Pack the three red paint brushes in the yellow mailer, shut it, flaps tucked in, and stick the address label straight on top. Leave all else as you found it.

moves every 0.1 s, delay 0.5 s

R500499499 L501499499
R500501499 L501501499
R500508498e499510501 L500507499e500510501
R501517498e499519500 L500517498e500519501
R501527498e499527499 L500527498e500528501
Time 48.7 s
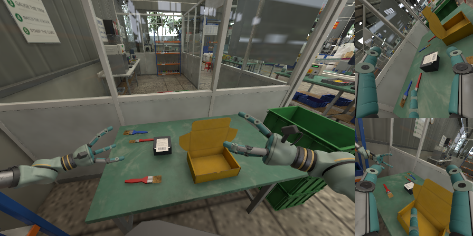C533 R546564327421507561560528575142t500418647i571541647m429541647e632592243 L423599353577507564559529425142t500582647i571459647m429459647e356553264

R501530499e499530499 L501530498e500531502
R501528499e499528500 L501527499e500530502
R500526499e499527501 L501526499e500528502
R500523498e500526502 L501523499e500526501
R500525498e500527502 L500525499e500528501
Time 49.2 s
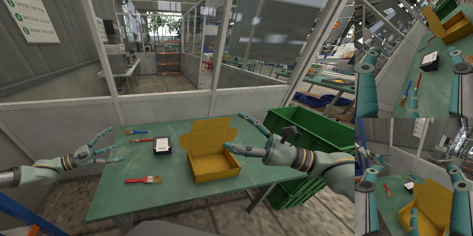C533 R546565328421507561560528575142t500418647i571541647m429541647e632594243 L423600353577507564560529425142t500582647i571459647m429459647e356554264

R501523499e500527503 L500523499e500528499
R501519499e501523504 L500518499e500524498
hold
hold
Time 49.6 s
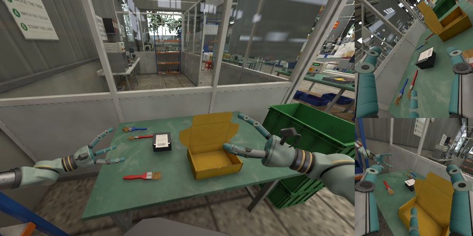C533 R546566328421507561560528575142t500418647i571541647m429541647e632593243 L423601353577507564560529425142t500582647i571459647m429459647e356554264

hold
hold
hold
hold
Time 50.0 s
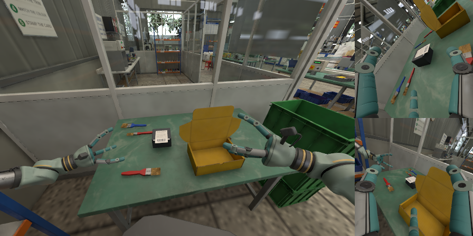C533 R546565328421507561560528575142t500418647i571541647m429541647e632593243 L423600353577507564560529425142t500582647i571459647m429459647e356553264

hold
R501499499501500500500
R503499500503501498500
R506499502505503496500
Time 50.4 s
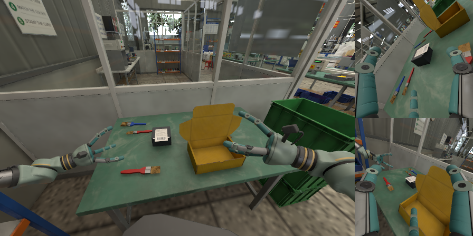C533 R546564327421507561560528575142t500418647i571541647m429541647e633592244 L423599353577507564560529425142t500582647i571459647m429459647e356552264

R509500504508504494500
R512500506511506492500e502497495
R515500507514507489500e503496493
R518499509517508486500e505493491
R520498509520509484500e504493491
R523496509522510481500e505493489
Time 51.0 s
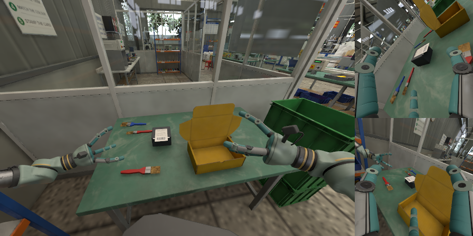C533 R547564328422507562561525575142t500418647i571541647m429541647e633592243 L423599353577507564560529425142t500582647i571459647m429459647e356552264

R525495509525510478500e506492488
R527494508527511474500e506491487
R528493507529511471500e506490486
R528491505530511468500e506489485
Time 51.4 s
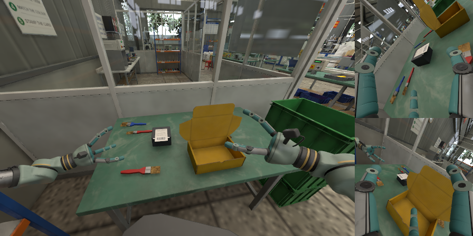C533 R551564331427506568568508572142t500418647i571541647m429541647e634591241 L423599353577507564560529425142t500582647i571459647m429459647e356552264

R527489502532511466500e507487483
R525488500533510463500
R523487497534510460500
R520487495535509456500
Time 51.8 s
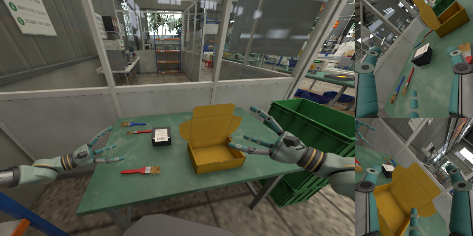C533 R559563334436503577574473562142t500418647i571541647m429541647e636588237 L423599353577507564560529425142t500582647i571459647m429459647e356553264

R517487492535508453500e507482482
R513488489536507451500e506480483
R509489487535506449500
R504492485535504447500
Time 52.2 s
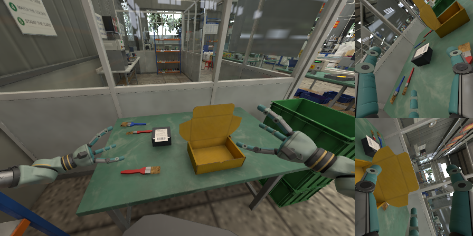C533 R567561336445498584564435540142t500418647i571541647m429541647e638584231 L423599353577507564560529425142t500582647i571459647m429459647e356553264

R501496483535502445500
R498501482534501444500
R496506481533499444500
R494510480532497443500
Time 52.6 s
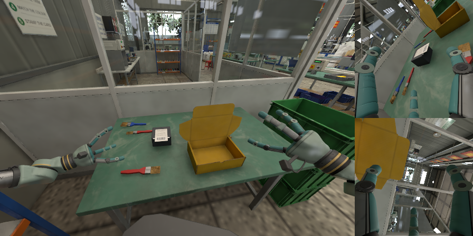C533 R574556334451490587518402499142t500418647i571541647m429541647e640578226 L423599353577507564559529425142t500582647i571459647m429459647e356553264

R493514480531495443500
R493519480530494443500
R494524480528492444500
R497527480526491445500
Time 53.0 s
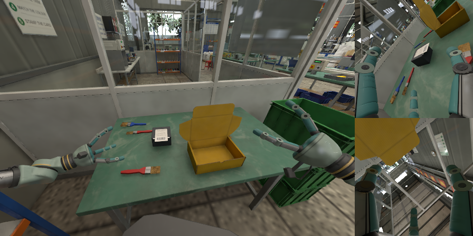C533 R575554330447487584460416462142t500418647i571541647m429541647e641571220 L423599353577507564559529425142t500582647i571459647m429459647e356553264

R500530481524489446500
R503531482522488448500
R506532483521487450500
R509532484519487452500e498480493
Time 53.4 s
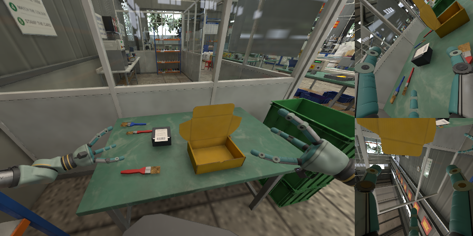C533 R572558325439494579427464441142t500418647i571541647m429541647e642563216 L423599354577507564560529425142t500582647i571459647m429459647e356553264

R512531485517486455500e498478495
R513529486514486458500e499478495
R515528487512486461500e498481498
R516524488511487464500e498484497
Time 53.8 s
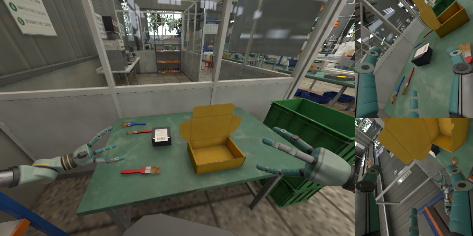C533 R571569318433515572435535432142t500418647i571541647m429541647e642556213 L423599354577507564560529425142t500582647i571459647m429459647e356553264

R516521490510488468500
R516518491508489472500
R515515492506490476500
R514512493505492479500
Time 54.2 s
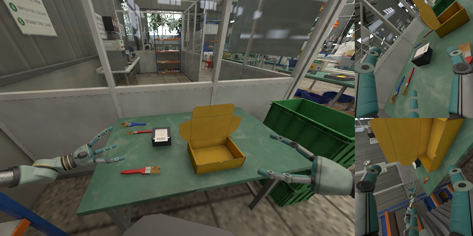C533 R574580313435536567474573436142t500418647i571541647m429541647e642549211 L423599354577507564560529425142t500582647i571459647m429459647e356553264

R512510494504493483500
R509507495503495487500
R506504496502496491500
Re501503499
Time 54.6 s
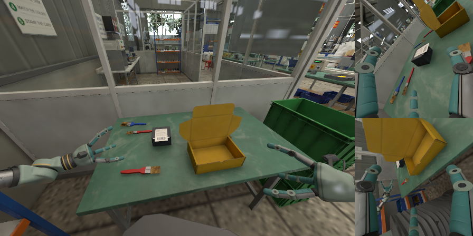C533 R579587311442550564509582444142t500418647i571541647m429541647e641544210 L423599354577507564560529425142t500582647i571459647m429459647e356552264

hold
hold
R501499499
hold
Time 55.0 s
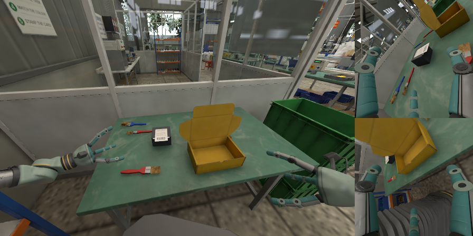C533 R583592309449560562535580451142t500418647i571541647m429541647e641540209 L423599354577507564560529425142t500582647i571459647m429459647e356552264

hold
R494500500500499500500t500505500i496498500m504498500 L499499499502500502500t500495500i495503500m505503500
R487501502500497500500t500512500i490494500m510494500 L498499499503501503500t500488500i489506500m511506500
R479503504500495500500t500511500i490494500m510494500 L496499500505501506500t500488500i490506500m510506500
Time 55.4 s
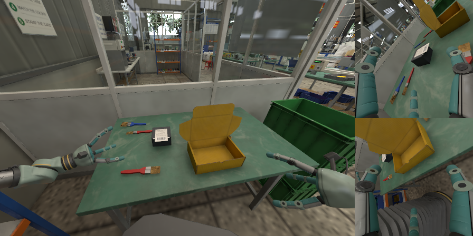C533 R584593308451562561539579452142t500418647i571541647m429541647e641540209 L423599354577507564560529425142t500582647i571459647m429459647e356553264

R475503506500495500500t500509499i491495499m509495499e503596520 L496500500506502507500t500491500i491505500m509505500
R473504507500495500500t500506500i491495500m509495500e497602528 L495500500508502508500t500494500i490506500m510506500
R466504509499494499500t500505500i490494500m510494500 L494500500509503510500t500495500i490506500m510506500
R453506512499491499500t500506500i490494500m510494500 L491500501512503513500t500495500i491505500m509505500
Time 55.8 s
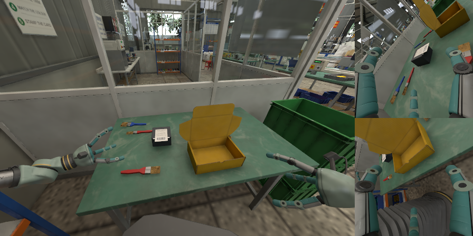C533 R584593308450562561539579452141t500421647i568539647m432539647e641541209 L423599354577507564559530425141t500579647i568461647m432461647e356553264

R440507515499488499500t500507500i490494500m510494500 L489501502514504516500t500493500i490506500m510506500
R433508517499486499500t500508500i490494500m510494500 L488501502516504517500t500492500i490506500m510506500
R431509517499486498500t500508500i490494500m510494500 L487501502517504518500t500492500i490506500m510506500
R432509517499486498500t500508500i490494500m510494500 L488501501517504518500t500492500i490506500m510506500
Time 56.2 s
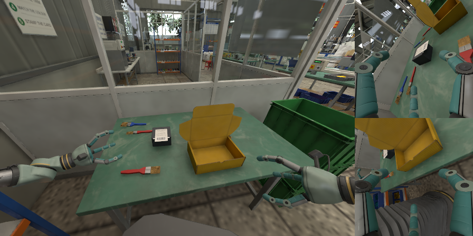C533 R576594311447562558542579455113t500434647i555532647m445532647e642565215 L422599354577509563555540427112t500566647i555468647m445468647e356552264

R432509517499486499500t500508500i490494500m510494500e464521573 L488501501517505519500t500491500i490506500m510506500
R432509517499486499500t500509500i489494500m511494500 L489501501517505519500t500491500i489506500m511506500
R432509517500486499500t500511500i495497500m505497500 L488501502517505519500t500489500i495503500m505503500
R432509517500486499500t500512500i495497500m505497500 L488501502517504518500t500488500i495503500m505503500
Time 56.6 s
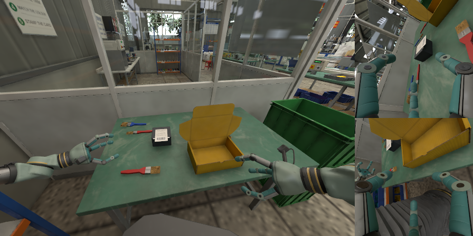C533 R557597315440563550548578459089t500442647i543525647m457525647e637586235 L419600355578512561544559432089t500558647i543475647m457475647e356552264

R432509517500486499500t500512500 L488501502517504518500t500488500
R432509517500486499500t500502499i496498499m504498499 L489500501517504518500t500498499i495503499m505503499
R433509517500486499500t500506498i489494497m510494497 L489501501517505519500t500494498i489506497m511506497
R433509518500486498500t500502500i498499500m502499500 L489501501517505519500t500497499i498501499m502501499
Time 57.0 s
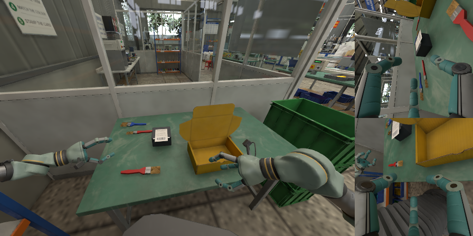C533 R535601321435565539555576466063t500453647i531518647m469518647e626594259 L415601355578517560526578444063t500547647i531482647m469482647e356551263

R433509517500486498500t500508499i494496498m507496498 L488501501517505519500t500492499i495503498m505503498
R432509517500486499500t500502501i505503501m495503501 L489500501517504519500t500499501i506497501m494497501
R432509517500486499500 L488501501516505519500
R432509517500487499500e435496531 L489500501516505518500
